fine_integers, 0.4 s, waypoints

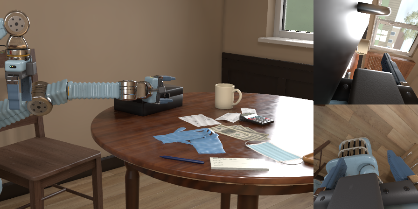R 425 -203 172, 0 0 -100, 0 -100 0, 94. L 833 358 98, 66 74 -12, 10 7 99, 77. Camera 907 -1583 508, -6 97 -24, 100 7 1
42477,-20333,17176,-31409,-2,30,9400,83256,35763,9782,7604,19176,17141,7712

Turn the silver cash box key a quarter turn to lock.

42489,-20324,17172,-31415,-1,16,9400,81902,33183,10711,8008,19068,17383,8116
